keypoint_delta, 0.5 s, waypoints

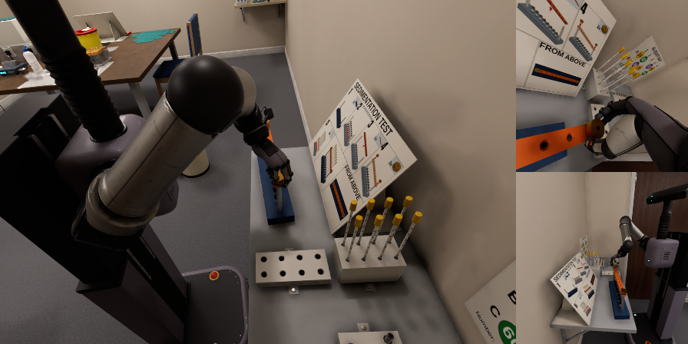R 9 463 477, -1 100 0, 68 0 -73, 29, tips 12 19 104, 20 61 105, 5 60 105, -8 34 51. Base. Camera 1437, -6 67 74, 100 9 0

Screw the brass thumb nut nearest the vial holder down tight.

R499499500493501446508501553t501503500i500497500m500496500r500500504 B500500500
